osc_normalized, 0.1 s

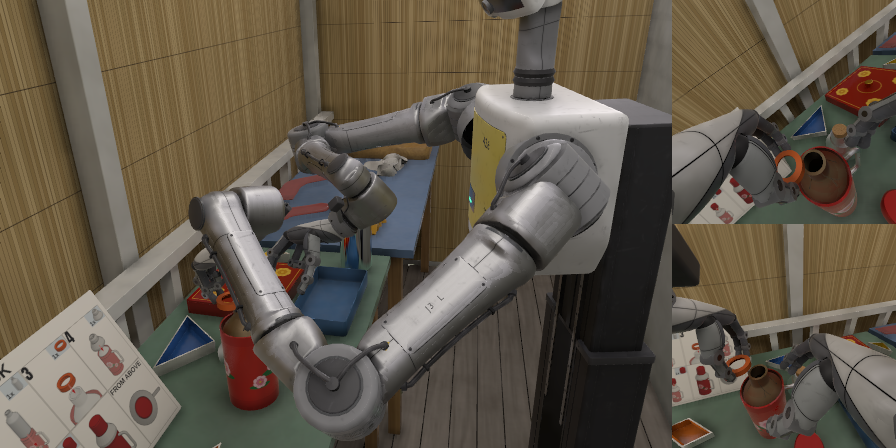R 498 -12 257, 42 46 -78, 74 -67 0, 72, tips 11 7 134, 25 95 135, 6 95 136, -11 43 71. L 597 45 255, -5 -9 -99, -91 42 1, 45, tips 13 -18 134, 25 -79 135, 6 -79 135, -11 -45 61. Base. Camera 366 926 773, 3 -92 -39, -100 -1 -4

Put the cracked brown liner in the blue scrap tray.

[0.079, 0.013, -0.006, 0.000, 0.000, 0.000, -0.39, 0.000, 0.000, 0.000, 0.000, 0.000, 0.000, 0.000, 0.000, 0.000, 0.000, 0.000, 0.000, 0.046, 0.100, -0.006, 0.000, 0.000, 0.000, 0.42, -0.006, -0.001, 0.000, 0.000, 0.000, 0.000, 0.000, 0.000, 0.000, 0.004, -0.009, -0.001, 0.000, 0.000, 0.000]
